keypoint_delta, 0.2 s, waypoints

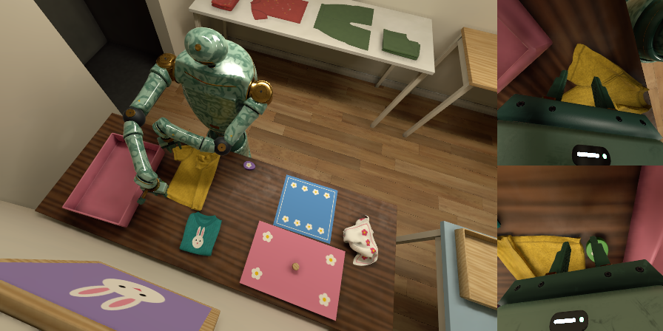R -398 1063 327, -2 100 -3, -99 -1 15, 38. L -364 1059 592, 1 100 1, 90 -1 43, 46. Base. Camera 1124, 4 90 42, 100 -5 0

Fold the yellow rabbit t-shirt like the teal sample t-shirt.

R501504498501499497501500500 L498502502500501497498500501 B500500500
